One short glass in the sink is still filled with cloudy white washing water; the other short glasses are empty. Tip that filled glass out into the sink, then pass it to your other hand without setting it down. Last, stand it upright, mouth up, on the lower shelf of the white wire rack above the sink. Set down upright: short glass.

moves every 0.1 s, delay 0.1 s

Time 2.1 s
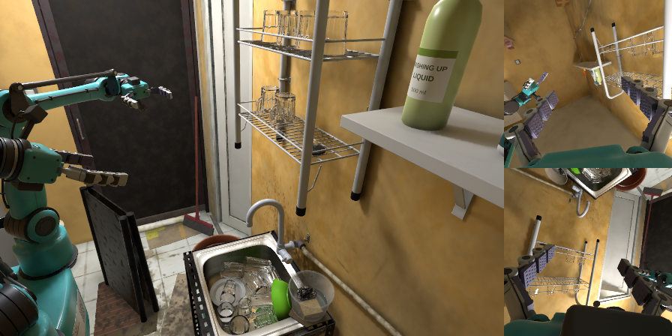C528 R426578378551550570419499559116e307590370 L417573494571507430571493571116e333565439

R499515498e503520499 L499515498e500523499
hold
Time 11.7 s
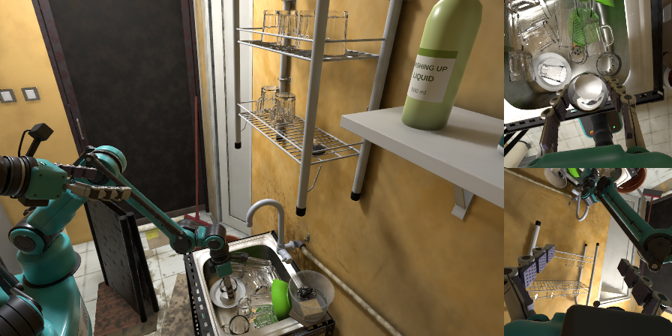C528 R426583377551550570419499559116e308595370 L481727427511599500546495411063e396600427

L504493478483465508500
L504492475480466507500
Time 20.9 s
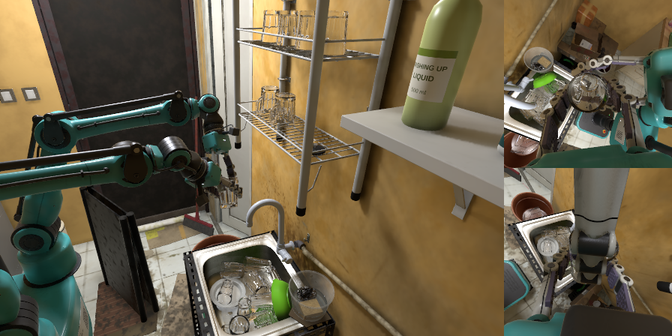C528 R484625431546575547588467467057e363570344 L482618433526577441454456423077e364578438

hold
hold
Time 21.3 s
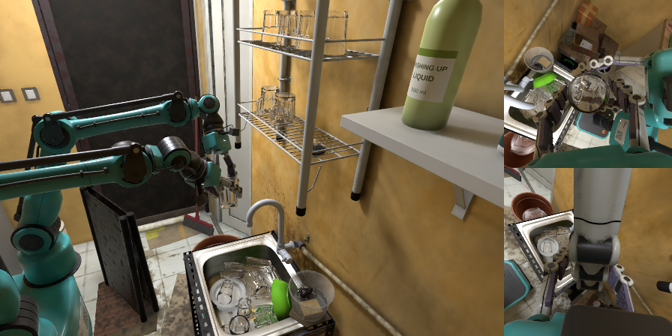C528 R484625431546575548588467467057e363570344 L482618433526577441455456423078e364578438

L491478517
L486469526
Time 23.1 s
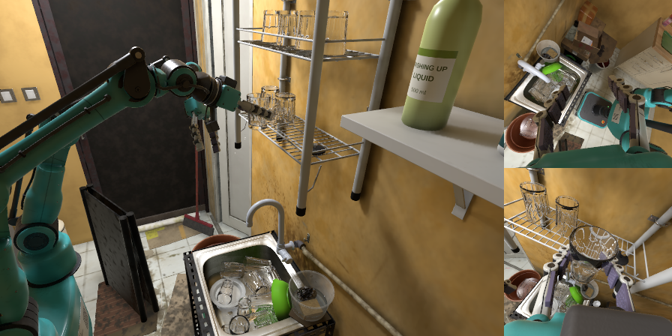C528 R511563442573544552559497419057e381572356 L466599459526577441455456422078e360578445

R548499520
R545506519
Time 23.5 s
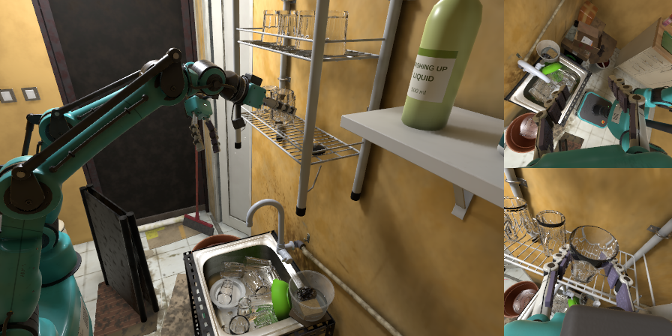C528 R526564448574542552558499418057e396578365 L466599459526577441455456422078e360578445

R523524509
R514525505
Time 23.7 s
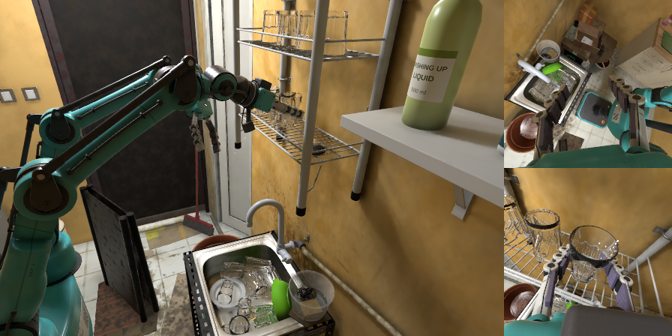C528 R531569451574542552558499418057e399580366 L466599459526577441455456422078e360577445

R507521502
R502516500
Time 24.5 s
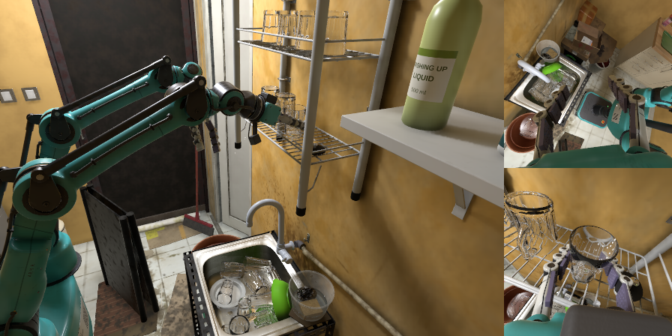C528 R533575451574542552558499418057e398579366 L466599459526577441455456422078e360578445

hold
L498498498
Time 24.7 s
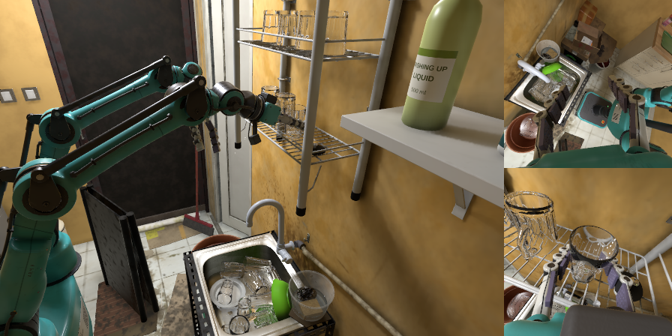C528 R533575451574542552558499418057e398579366 L466599459526577441455456422078e360578445

R498497498
hold
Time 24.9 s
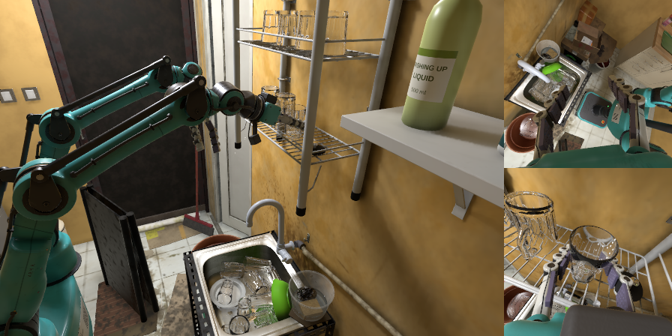C528 R533575451574542552558499418057e398579366 L466599459526577441455456422078e360577445

hold
hold
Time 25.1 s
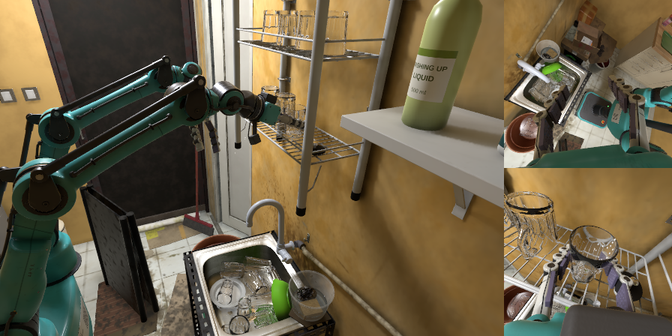C528 R533575451574542552558499418057e398579366 L465599459526577441455456422078e360577445

hold
R499499499
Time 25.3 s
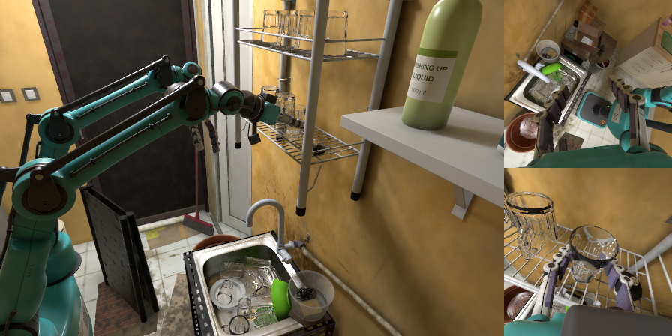C528 R533575451574542552558499418057e398579365 L466599459526577441455456422078e360577445

R500499497
R501500496
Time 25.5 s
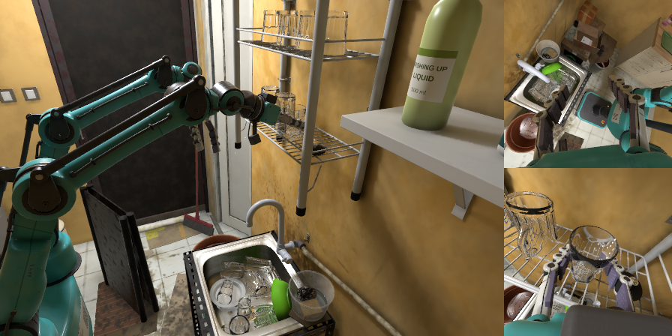C528 R533575451574542552558499418057e398579365 L465599459526577441455456422078e360577445

R501502496
R500504497
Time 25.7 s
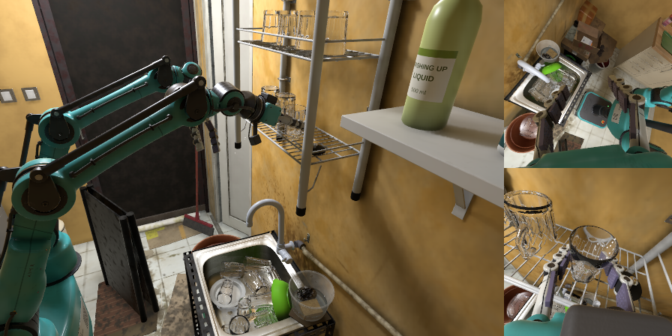C528 R533576450574542552558499418057e398579365 L465599459526577441455456422078e360577445

R499505499
R498505499
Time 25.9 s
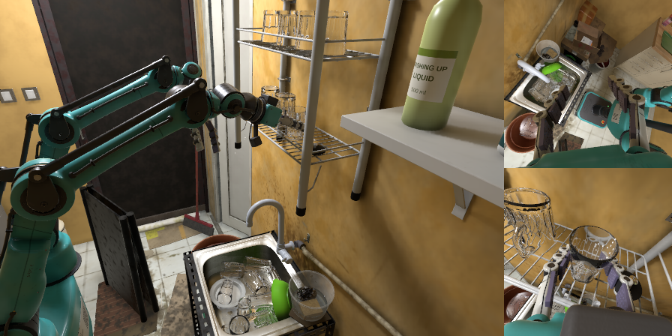C528 R534577450574542552558499418057e398579365 L466599459526577441455456422078e360577445

R498505499
R499498499
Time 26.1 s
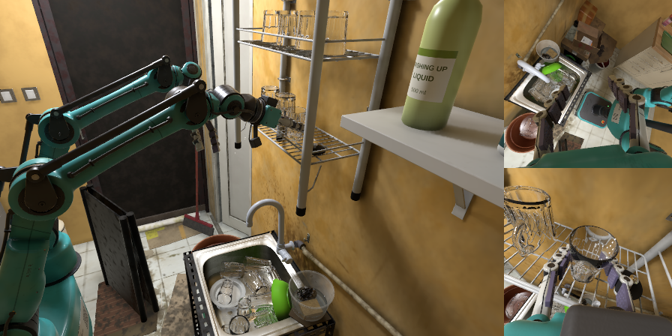C528 R533577450575541552558499418057e398578365 L465598459526577441455456422078e360577445

hold
hold
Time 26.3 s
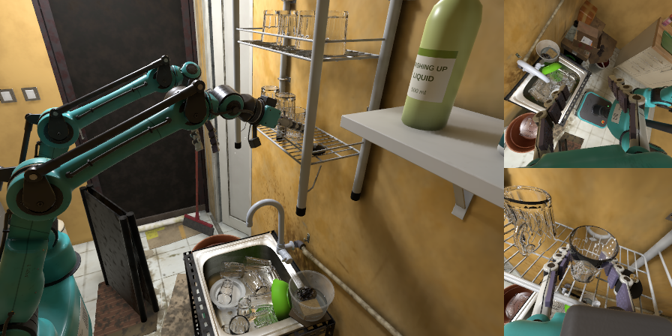C528 R533577450574542552558499418057e398579365 L465599459526577441455456422078e360577445

hold
hold
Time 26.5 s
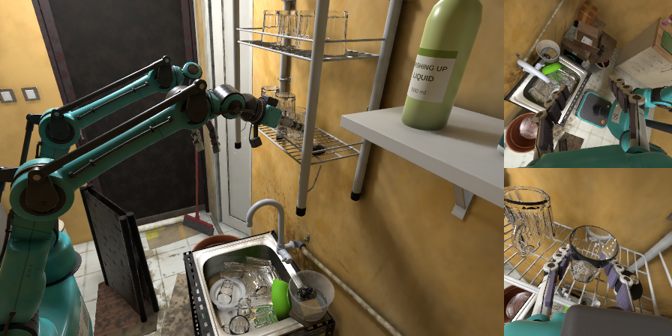C528 R534577450574542552558499418057e398579365 L466599459526577441455456423078e360577445

hold
R498498500500500500525
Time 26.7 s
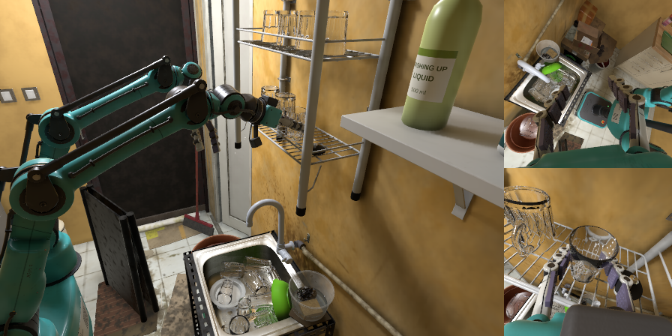C528 R533577450574542552558499418057e398579365 L465599459526577441455456422078e360577445

hold
hold
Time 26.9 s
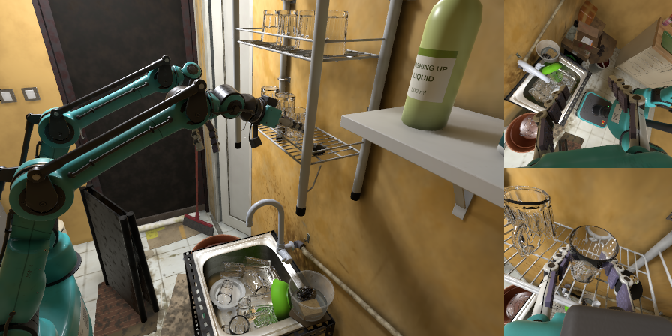C528 R533577450574542552558499418060e398579365 L465599459526577441455456422078e360577445

R499498499
hold
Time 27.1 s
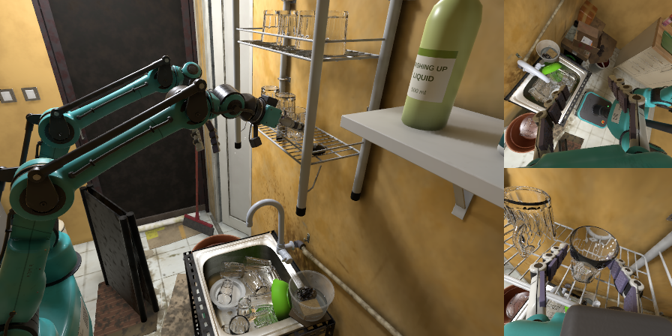C528 R533577450574542552558499418082e398579365 L465599459526577441455456422078e360577445

hold
R497497497
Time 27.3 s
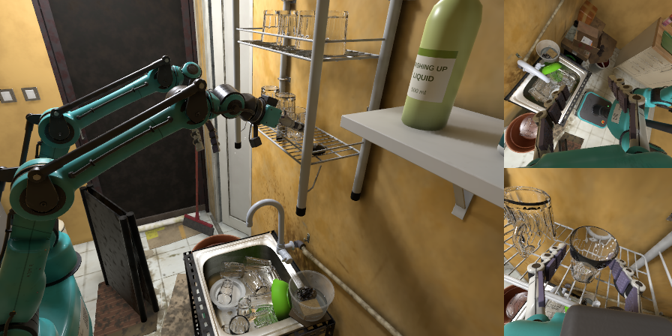C528 R533577450574542552558499418082e398579365 L465599459526577441455456422078e360577445

R494495495
R487490491
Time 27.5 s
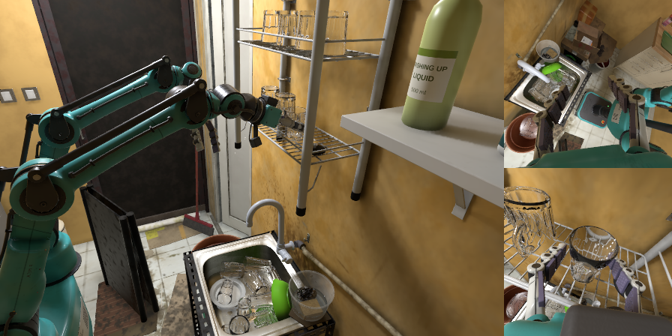C528 R533576450574542552558499418082e397578365 L466599459526577441455456422078e360577445

R479485486
R470482482
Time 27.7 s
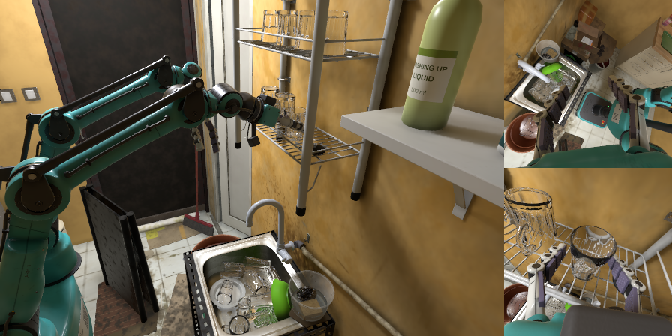C528 R530574448574542552558499418082e395577363 L466599459526577441455456423078e360577445

R461481479
R453482477
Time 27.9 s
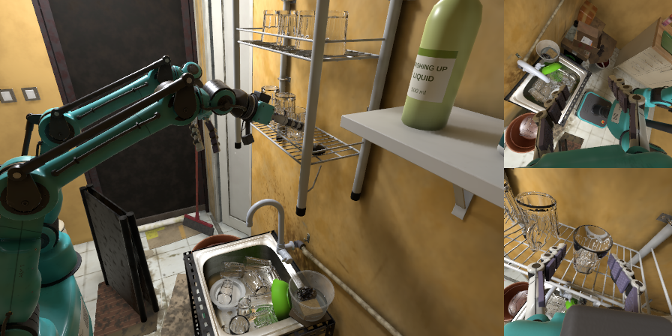C528 R525572445574542552558499418082e390575360 L465599459526577441455456423078e360577445

R445485477
R441488477
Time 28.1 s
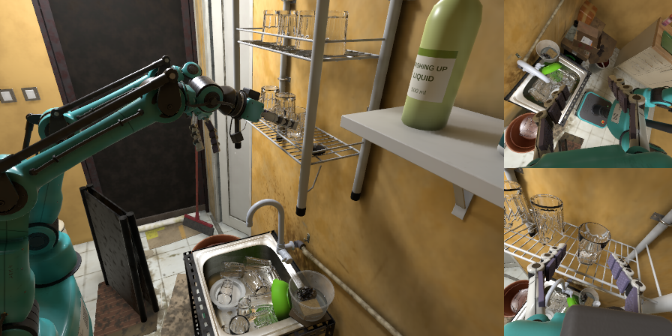C528 R517569442574542552558499418082e382572356 L465599459526577441455456423078e360577445

R440490479
R448492481
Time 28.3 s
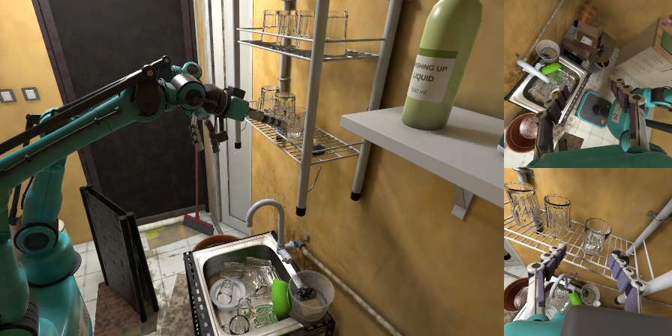C528 R508568438575542552558499418082e373570351 L465599459526577441455456423078e360577445

R459494486
R474496491
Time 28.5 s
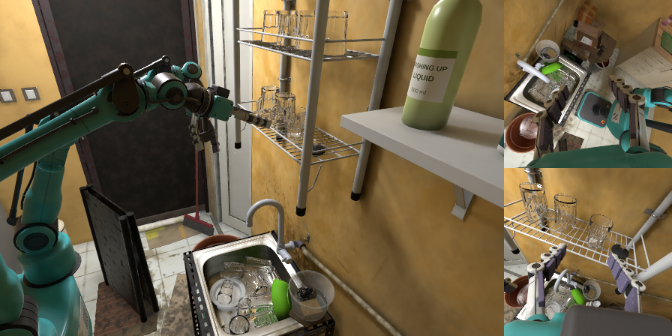C528 R500567435575542552558499418082e367570347 L465598459526577441455456423078e360578445

R486498495
hold
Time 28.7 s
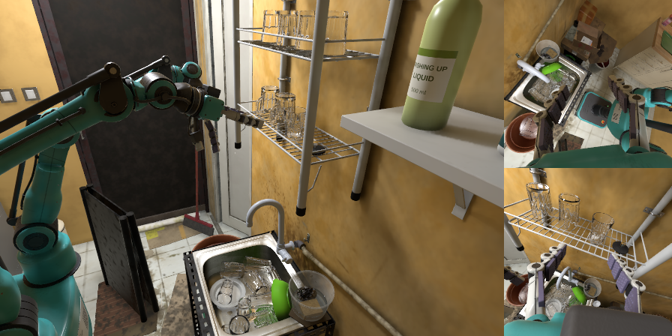C528 R497567434574542552558499418082e365570345 L465599459526577441455456423078e360578445

hold
hold
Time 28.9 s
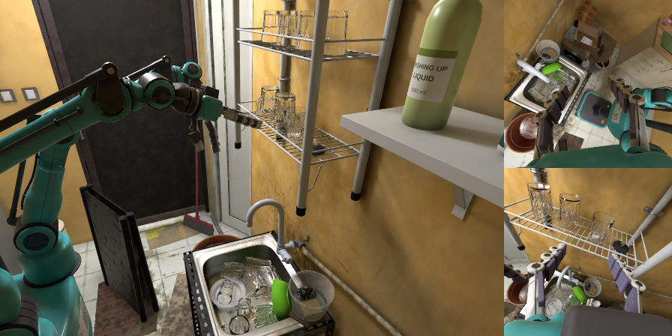C528 R497567434574542552558499418082e364570345 L466599459526577441455456423078e360578445

hold
R499498499
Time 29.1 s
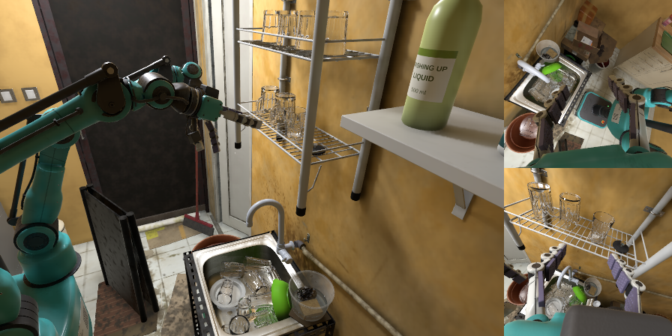C528 R497567434574542552558499418082e364570345 L465599459526577441455456422078e360578445

hold
hold
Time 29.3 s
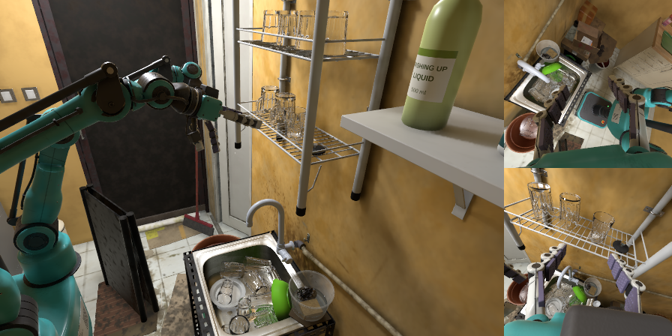C528 R497567434574542552558499418082e364570345 L465599459526577441455456422078e360578445

hold
hold
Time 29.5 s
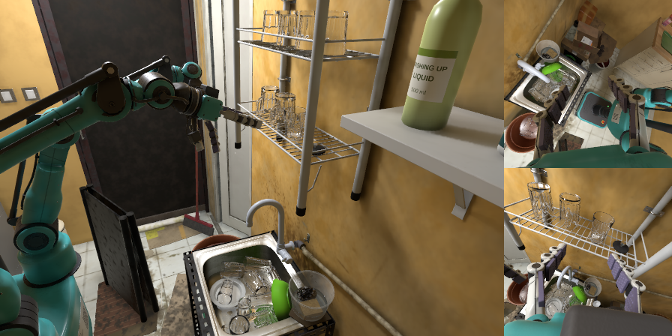C528 R497567434574542552558499418082e364570345 L466599459526577441455456422078e360578445

hold
hold
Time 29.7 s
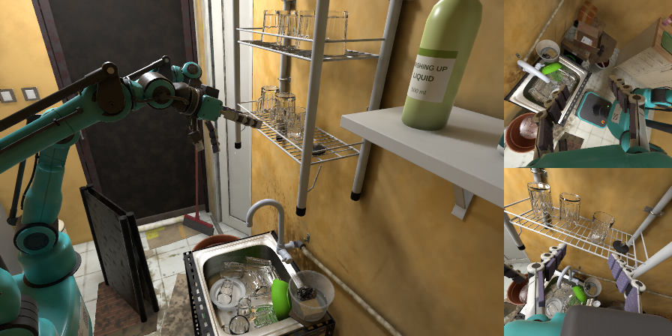C528 R497567434574542552558499418082e364570345 L465599459526577441455456422078e360578445

hold
hold
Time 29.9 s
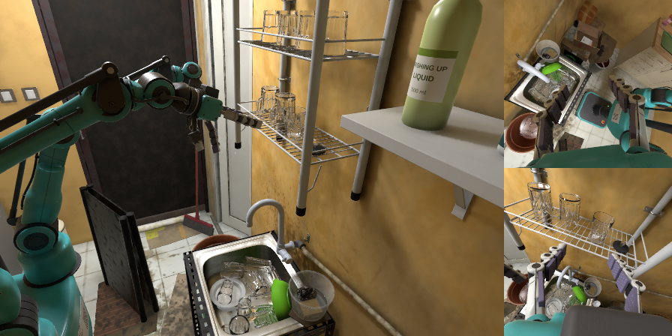C528 R497567434574542552558499418082e364570345 L465599459526577441455456422078e360578445

hold
hold
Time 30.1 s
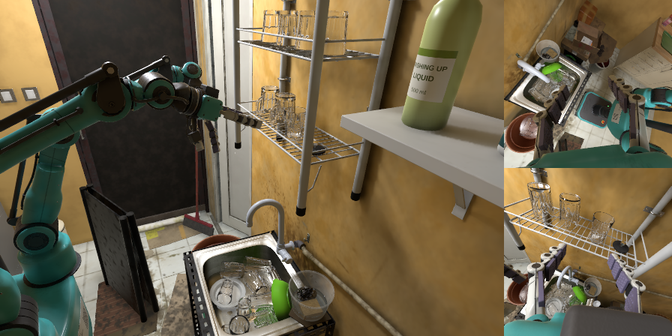C528 R497567434574542552558499418082e364570345 L465599459526577441455456422078e360578445

hold
hold
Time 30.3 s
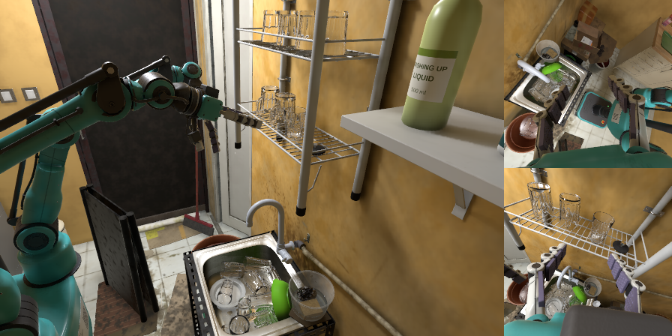C528 R497567434574542552558499418082e364570345 L465599459526577441455456422078e360578445

done
